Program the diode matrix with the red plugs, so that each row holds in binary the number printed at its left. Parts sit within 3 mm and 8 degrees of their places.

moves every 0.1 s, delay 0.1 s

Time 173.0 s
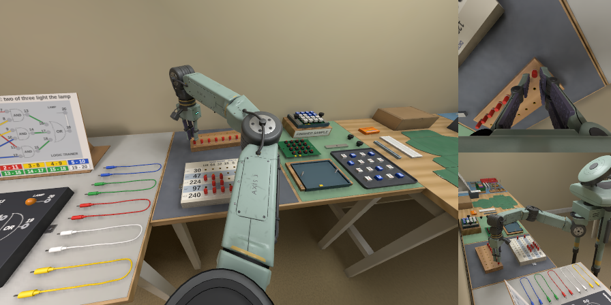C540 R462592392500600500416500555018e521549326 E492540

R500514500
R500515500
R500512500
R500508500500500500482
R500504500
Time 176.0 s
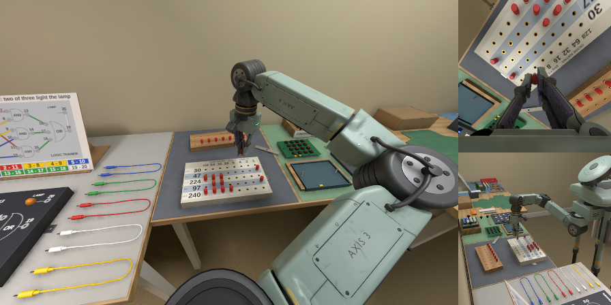C540 R516583352500600501420499561009e572546285 E492540

R513514491
R505517497
R500515500
R499512500
R500507500
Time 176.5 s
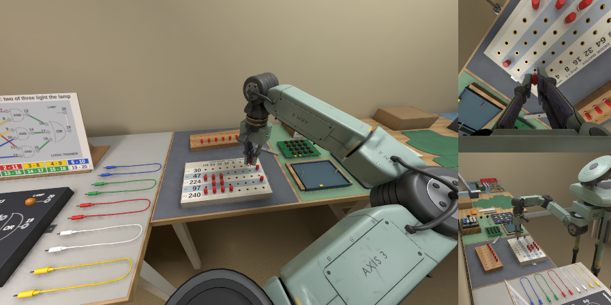C540 R522590348500600500421500561009e577550280 E492540

R500505500
hold
R500502500
hold
hold
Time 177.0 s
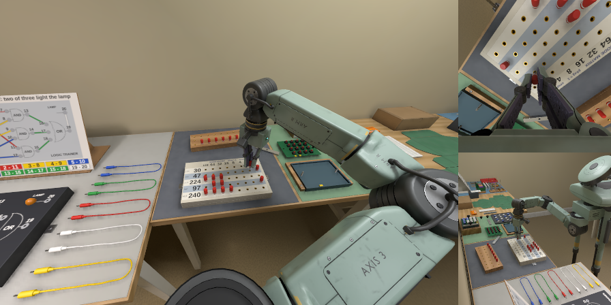C540 R522592348500600500421500561009e577551280 E492540

hold
R500502501
R501505501
R501509501
R500511500
R500514500
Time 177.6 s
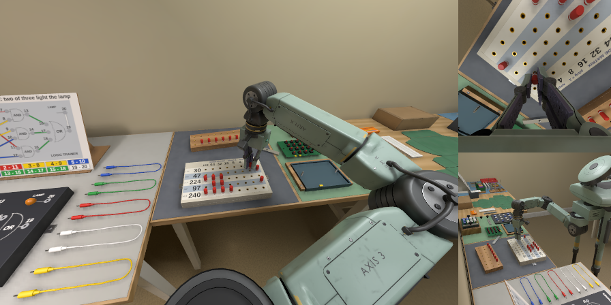C540 R522594348500600500421500561009e578552280 E492540

R500516500
R500515500
R500513500
hold
hold
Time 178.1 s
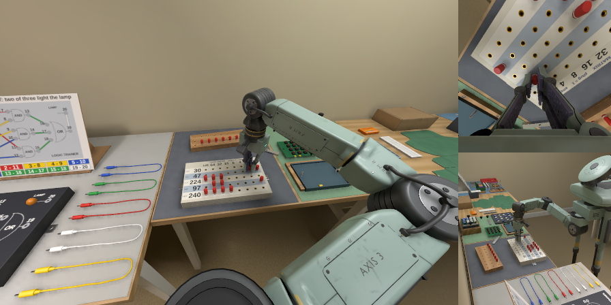C540 R522598349500600501421500561009e578555280 E492540

R500507501
R500502501500500500510
R500500500500500500509
hold
R500499500
hold
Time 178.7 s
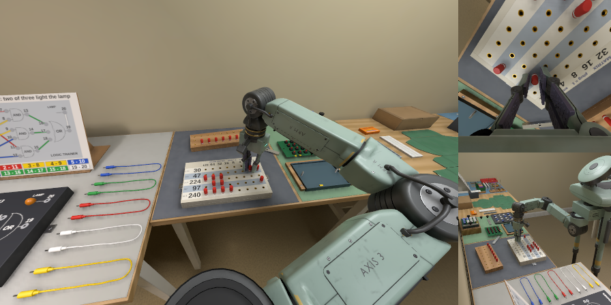C540 R522598348500600500421500562018e578554280 E492540

hold
hold
R500495500
R500488500
R500480500
R498475502
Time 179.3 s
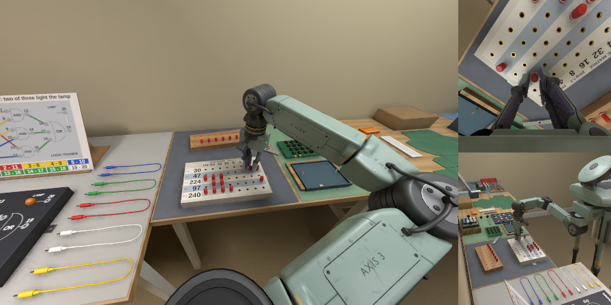C540 R522593348500600500421500561018e578552280 E492540

R488474510
R477477520500499500500
R467482528
R462487533500498500500
R458492536500498500500
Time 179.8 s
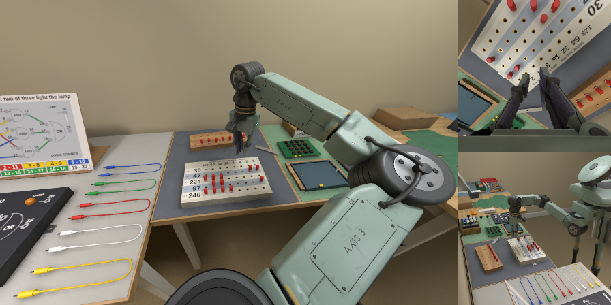C540 R512583357500600500421500561018e570546289 E492540

R458495537500498500500
R459498536501498500500
R459500536501498500500
R458502536501498500500
R458503536501498500500
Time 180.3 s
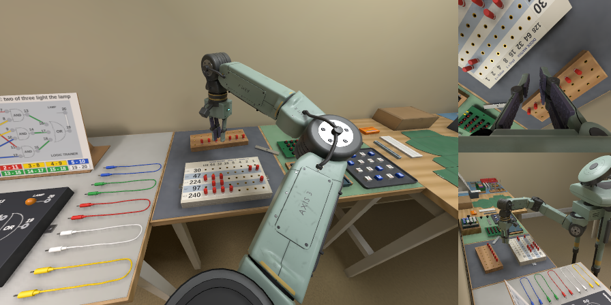C540 R488581378500600499418500557018e546544313 E492540

R461504534501498500500
R465506530501498500500
R471509525501498500500
R478511520
R488516512
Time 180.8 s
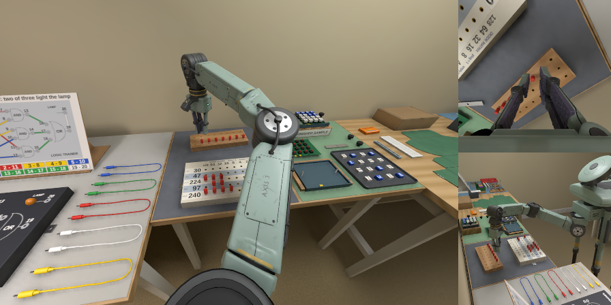C540 R472584391500600499416501555018e528545323 E492540

R496519505
R500517501
R500512500
R500508500
hold
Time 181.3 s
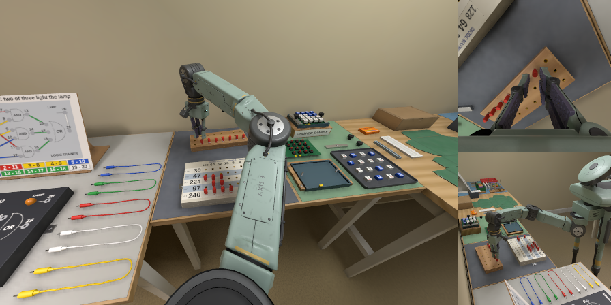C540 R470592393500600500416500555018e525550325 E492540

hold
R501500500
hold
hold
R500505500
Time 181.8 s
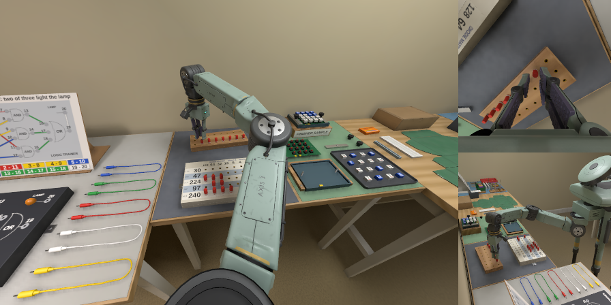C540 R470592394500600500416500555018e526550325 E492540

R500510500
R500514500
R500514500
R500512500
R500508500500500500481
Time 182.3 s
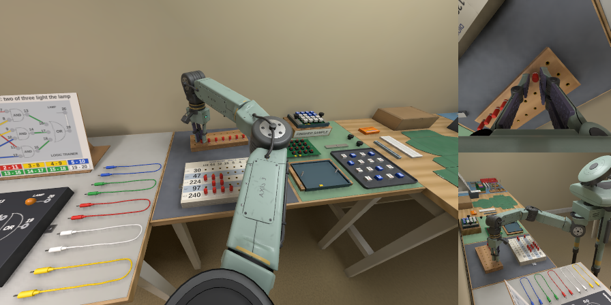C540 R470598394500600500416500555018e527553325 E492540

R499504500
hold
R500501500
hold
hold
